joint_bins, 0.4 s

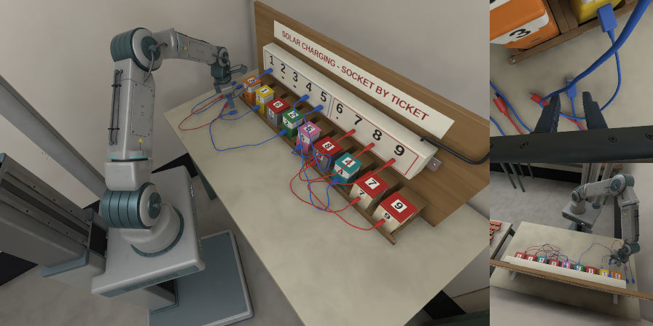R joints -71 49 -22 83 16 49 46, 401 503 62, 9 0 -100, 1 -100 0, 31. Torso joints 493. Base. Camera 314 -368 784, 7 60 -80, 96 -25 -10

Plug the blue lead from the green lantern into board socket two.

128 135 131 131 130 118 128 71 128 128 128 128
